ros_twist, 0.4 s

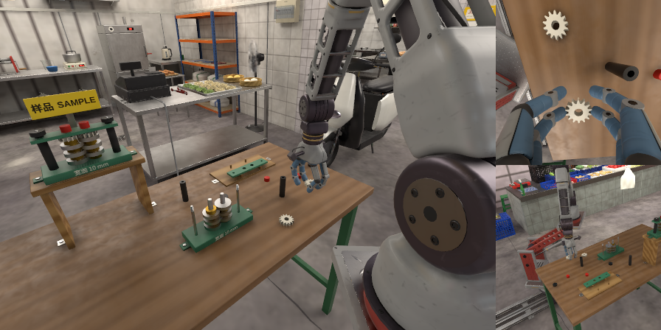R 344 -451 73, -1 0 -100, 60 -80 0, 33, tips 19 -25 146, 18 24 146, -18 28 147, -18 -28 147. Base. Camera 501 223 516, 5 -87 -49, -100 -5 -2

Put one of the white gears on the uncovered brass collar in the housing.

twist: {linear: {x: 0.153, y: 0.080, z: 0.148}, angular: {x: -0.01, y: 0.00, z: 0.06}}
gripper: {position: 0.034}
thumb: {thumb_x: 0.000, thumb_y: 0.000, thumb_z: 0.000}
index: {index_x: 0.000, index_y: 0.000, index_z: 0.000}
middle: {middle_x: 0.000, middle_y: -0.004, middle_z: 0.002}
ring: {ring_x: 0.000, ring_y: 0.003, ring_z: 0.000}
cmd_vel: {linear: {x: 0.000, y: 0.000}, angular: {z: 0.000}}
